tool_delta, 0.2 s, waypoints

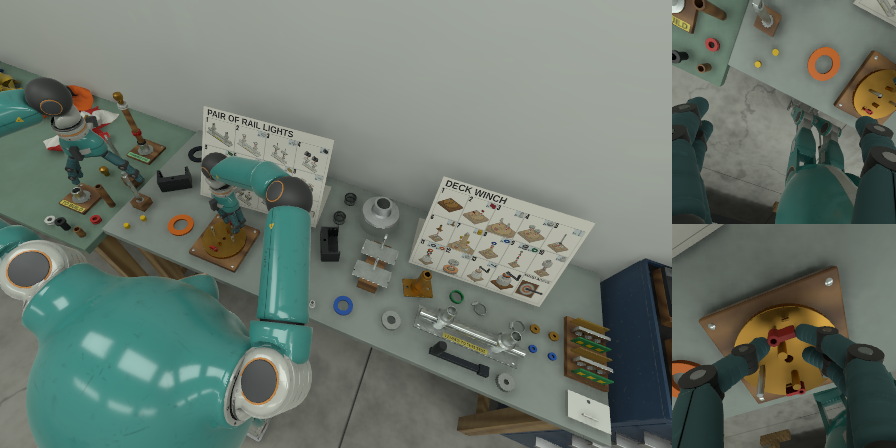R -249 888 580, 0 100 -8, 78 -5 -63, 25, tips 0 -21 146, 12 18 148, -12 24 147. L -522 689 573, 0 100 1, 100 0 5, 126, tips 0 75 145, 12 -74 147, -12 -74 147. Base. Camera 954, 7 83 56, 100 -9 0

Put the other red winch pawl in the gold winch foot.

R500500508503497500498t500501499i500499500m500500500 L500500500 B500500500
